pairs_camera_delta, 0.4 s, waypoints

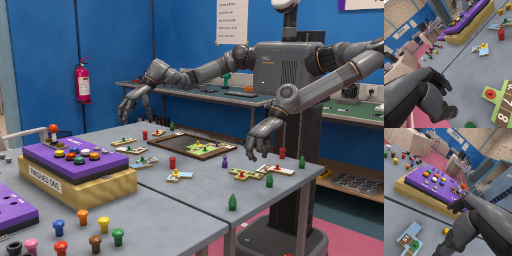R -224 -43 1446, -4 98 18, -83 7 -55, 96, tips 17 -13 122, 29 106 123, 6 107 125, -13 40 67. L 224 92 1213, -1 97 25, 86 -12 49, 35, tips 17 -21 123, 26 -73 125, 6 -72 125, -13 -40 66. Base. Camera 511, 0 -97 -25

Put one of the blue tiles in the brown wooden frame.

R: position x=+15 y=+66 z=+2 rotation rx=+2.2 ry=+3.3 rz=+0.2 thumb thumb_x=+0 thumb_y=+0 thumb_z=+0 index index_x=+0 index_y=+0 index_z=+0 middle middle_x=+0 middle_y=+0 middle_z=+0 ring ring_x=+0 ring_y=+0 ring_z=+1 | L: position x=+0 y=+0 z=+0 grip=-1 thumb thumb_x=+0 thumb_y=+0 thumb_z=+0 index index_x=+0 index_y=+0 index_z=+0 middle middle_x=+0 middle_y=+0 middle_z=+0 ring ring_x=+0 ring_y=+0 ring_z=-1 | base forward=+0 left=+0 turn_left=+0.0
